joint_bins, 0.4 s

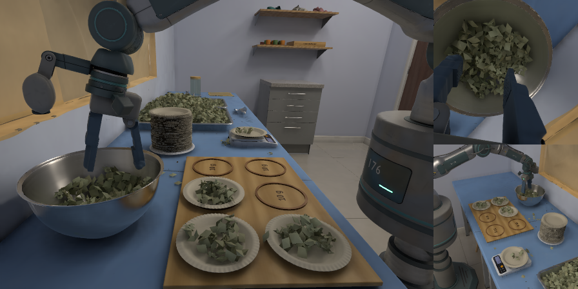R joints -5 64 53 7 48 66, 826 90 144, 24 11 -96, 88 40 27, 75. Torso joints 221. Base. Camera 617 531 342, -6 -94 -33, -100 5 3

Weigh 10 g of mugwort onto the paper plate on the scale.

127 168 63 132 170 76 221 128 128 128 128
